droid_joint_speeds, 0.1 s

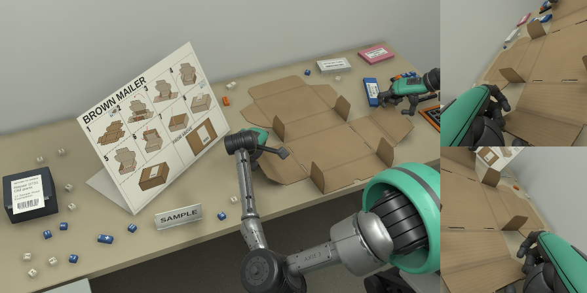R joints 41 62 -40 100 84 -48 -23, 540 -242 51, 10 11 -99, 71 68 15, 28, tips 15 18 106, 16 78 107, 6 43 75, -10 41 66, -21 39 60. L joints 30 44 -18 100 69 -64 -27, 546 224 51, 11 -11 -99, -69 71 -15, 28, tips 16 -17 106, 16 -78 107, 6 -43 74, -10 -40 66, -21 -39 60. Torso joints 232. Base. Camera -314 752 1089, 64 -31 -70, -43 -90 0

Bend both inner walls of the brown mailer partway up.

[0.16, -0.29, -0.03, -0.21, 0.37, -0.31, -0.86, 0.72, 0.000, 0.000, 0.000, 0.000, 0.000, 0.000, 0.000, 0.000, 0.000, 0.000, 0.000, 0.000, 0.000, 0.000, 0.000, 0.26, -0.13, -0.16, -0.24, 0.43, -0.25, -0.70, 0.72, 0.000, 0.000, 0.000, 0.000, 0.000, 0.000, 0.000, 0.000, 0.000, 0.000, 0.000, 0.000, 0.000, 0.000, 0.000, -0.001, 0.000, 0.000, 0.00]
